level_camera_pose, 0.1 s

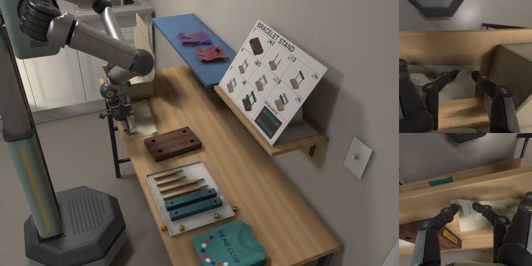R -305 1082 1403, 27 96 7, -25 0 97, 26, tips 0 -23 145, 23 103 129, 0 21 146, -23 102 130. L -354 1073 1618, 8 98 18, -30 -15 94, 22, tips 0 21 145, 23 -103 129, 0 -19 147, -23 -103 129. Base. Camera 1113, 2 61 79, 100 -3 0
R424770601527596507475500597026t500500500i500500500m500500500r500500500 L412768654508598518470485594022t500500500i500500500m500500500r500500500 B500500500

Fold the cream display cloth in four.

R423770601r500501499 L411768654508598518470485594023
